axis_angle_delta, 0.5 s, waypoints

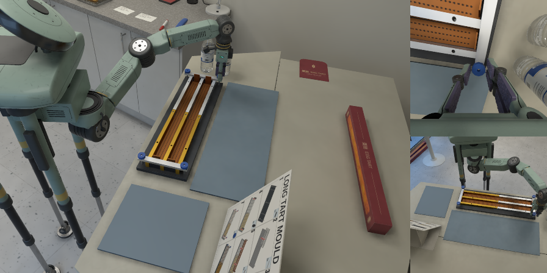R 731 396 73, 0 0 -100, 10 100 0, 33. Base. Camera 598 -910 933, 5 72 -69, 100 -1 5

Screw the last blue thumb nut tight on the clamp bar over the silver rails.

rotation: 0.00 0.00 -1.00 31.6; gripper: 2.2
